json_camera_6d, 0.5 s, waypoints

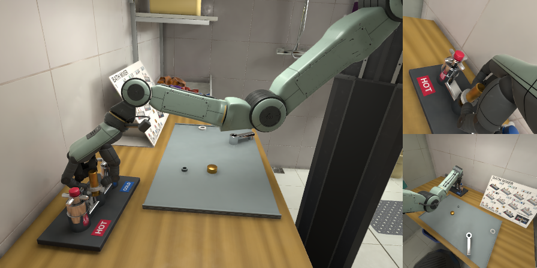R -269 136 626, -4 95 32, -87 13 -47, 16, tips 23 31 129, 23 80 130, 8 54 76, -14 52 68. Base. Camera 456, 5 -91 -41
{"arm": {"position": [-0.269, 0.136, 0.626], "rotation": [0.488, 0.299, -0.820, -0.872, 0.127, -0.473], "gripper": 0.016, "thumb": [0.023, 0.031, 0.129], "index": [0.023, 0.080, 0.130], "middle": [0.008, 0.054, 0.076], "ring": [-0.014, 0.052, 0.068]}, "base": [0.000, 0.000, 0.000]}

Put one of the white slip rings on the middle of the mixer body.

{"arm": {"position": [-0.269, 0.136, 0.626], "rotation": [0.488, 0.300, -0.820, -0.872, 0.127, -0.473], "gripper": 0.019, "thumb": [0.023, 0.030, 0.129], "index": [0.023, 0.082, 0.131], "middle": [0.008, 0.054, 0.076], "ring": [-0.014, 0.052, 0.068]}, "base": [0.000, 0.000, 0.000]}
